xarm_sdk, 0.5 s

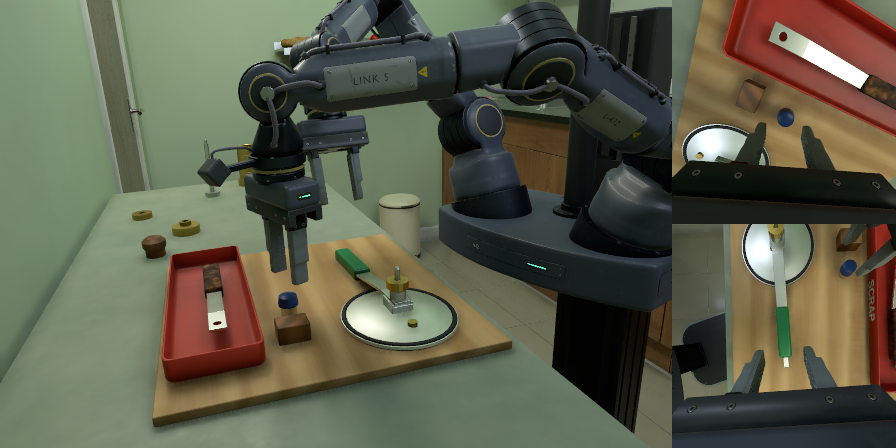R 475 -98 128, 8 33 -94, 97 -25 0, 48. L 633 11 80, -1 0 -100, 4 -100 0, 44. Base. Camera 908 566 332, -51 -80 -30, -83 55 -6
right.set_servo_cartesian([475.2, -98.5, 127.5, -179.9, -19.7, 75.5])
right.set_gripper_position(371)
left.set_servo_cartesian([633.1, 11.0, 79.7, -179.9, 0.4, 2.2])
left.set_gripper_position(336)
base.move(0.0, 0.0, 0.0)

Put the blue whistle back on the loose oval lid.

right.set_servo_cartesian([474.9, -98.4, 127.8, -179.9, -19.6, 75.5])
left.set_servo_cartesian([637.6, 8.5, 64.7, -179.8, -0.2, 4.4])
base.move(-0.1, 0.0, 0.0)
